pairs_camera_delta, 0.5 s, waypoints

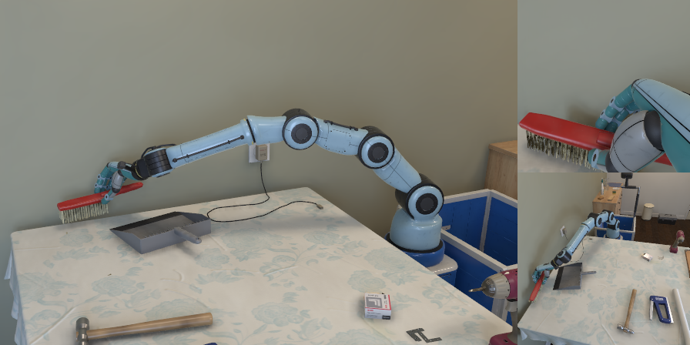R -504 71 1950, -57 77 28, -50 -59 63, 30, tips 17 31 148, 25 79 149, 5 80 149, -15 74 145, -33 76 130. Camera 815, 1 -94 -33

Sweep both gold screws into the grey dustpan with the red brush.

position x=-1 y=-2 z=+2 rotation rx=-0.1 ry=-0.3 rz=+0.3 grip=-15 thumb thumb_x=+5 thumb_y=+27 thumb_z=-8 index index_x=-1 index_y=-16 index_z=-5 middle middle_x=-1 middle_y=-10 middle_z=-3 little little_x=+0 little_y=+0 little_z=+0
